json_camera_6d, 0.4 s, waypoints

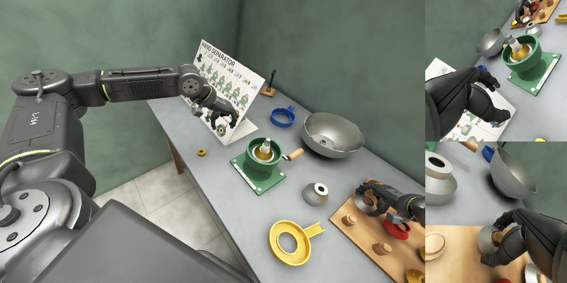R 488 196 545, 0 64 77, 9 -77 64, 55, tips 12 5 104, 20 73 105, 5 73 105, -8 34 54, -18 33 48. L 36 -54 583, 0 64 77, -98 17 -13, 46, tips 12 -10 105, 20 -68 105, 5 -69 105, -8 -34 55, -18 -33 50. Base. Head 28 50. Camera 1339, 0 -64 -77
{"right": {"position": [0.488, 0.196, 0.545], "rotation": [-0.996, -0.068, 0.060, 0.091, -0.767, 0.636], "gripper": 0.055, "thumb": [0.012, 0.005, 0.104], "index": [0.020, 0.073, 0.105], "middle": [0.005, 0.073, 0.105], "ring": [-0.008, 0.034, 0.054], "little": [-0.018, 0.033, 0.048]}, "left": {"position": [0.036, -0.054, 0.583], "rotation": [0.212, 0.753, -0.622, -0.977, 0.166, -0.132], "gripper": 0.046, "thumb": [0.012, -0.010, 0.105], "index": [0.020, -0.068, 0.105], "middle": [0.005, -0.069, 0.105], "ring": [-0.008, -0.034, 0.055], "little": [-0.018, -0.033, 0.050]}, "base": [0.000, 0.000, 0.000], "head": [0.486, 0.880]}

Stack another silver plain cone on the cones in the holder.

{"right": {"position": [0.476, 0.153, 0.501], "rotation": [-0.996, -0.066, 0.057, 0.087, -0.768, 0.634], "gripper": 0.040, "thumb": [0.013, 0.011, 0.104], "index": [0.020, 0.068, 0.105], "middle": [0.005, 0.070, 0.105], "ring": [-0.008, 0.034, 0.052], "little": [-0.018, 0.033, 0.046]}, "left": {"position": [0.035, -0.054, 0.583], "rotation": [0.197, 0.757, -0.623, -0.980, 0.157, -0.120], "gripper": 0.046, "thumb": [0.013, -0.010, 0.104], "index": [0.021, -0.069, 0.104], "middle": [0.005, -0.069, 0.105], "ring": [-0.008, -0.034, 0.055], "little": [-0.017, -0.033, 0.050]}, "base": [0.000, 0.000, 0.001], "head": [0.486, 0.880]}
